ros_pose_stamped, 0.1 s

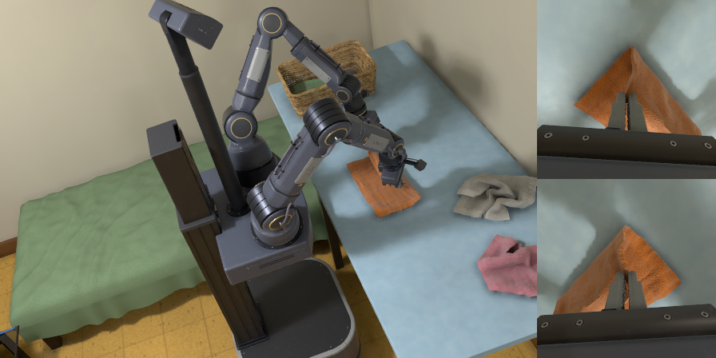R 463 -127 892, 16 19 -97, -63 -74 -25, 5. L 458 89 892, 17 -18 -97, 66 -71 25, 3. Base. Camera 19 -1312 2201, 4 73 -68, 94 -25 -22
right_pose: {position: {x: 0.4633, y: -0.1273, z: 0.8922}, orientation: {x: -0.931, y: 0.343, z: -0.043, w: 0.118}}
right_gripper: {position: 0.0051}
left_pose: {position: {x: 0.4576, y: 0.0889, z: 0.8917}, orientation: {x: 0.923, y: 0.365, z: 0.045, w: 0.116}}
left_gripper: {position: 0.0031}
base: {forward: 0.0000, left: 0.0000, turn_left: 0.000}

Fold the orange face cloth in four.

right_pose: {position: {x: 0.4403, y: -0.1286, z: 0.8792}, orientation: {x: -0.922, y: 0.340, z: -0.062, w: 0.173}}
right_gripper: {position: 0.0047}
left_pose: {position: {x: 0.4336, y: 0.0900, z: 0.8778}, orientation: {x: 0.915, y: 0.361, z: 0.067, w: 0.168}}
left_gripper: {position: 0.0035}
base: {forward: -0.0001, left: -0.0002, turn_left: 0.000}
